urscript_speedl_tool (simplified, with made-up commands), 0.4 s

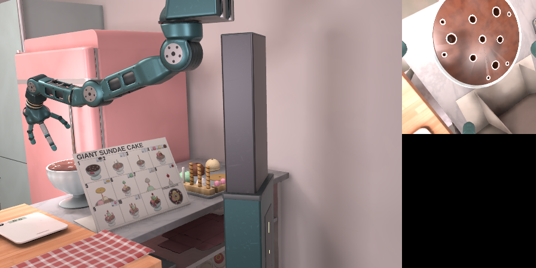R -607 262 1626, 23 88 41, 97 -16 -20, 148, tips 0 -84 153, 73 42 153, -73 42 153. Base. Camera 563, -1 16 99, 100 4 0

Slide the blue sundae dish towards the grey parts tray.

speedl(in_tool([-0.025, -0.010, 0.053, 0.00, 0.00, 0.00]), a=5)
rq_move(0)
set_thumb([0.000, 0.000, 0.000])
set_index([0.000, 0.000, 0.000])
set_middle([0.000, 0.000, 0.000])
set_base([0.000, 0.000, 0.000])
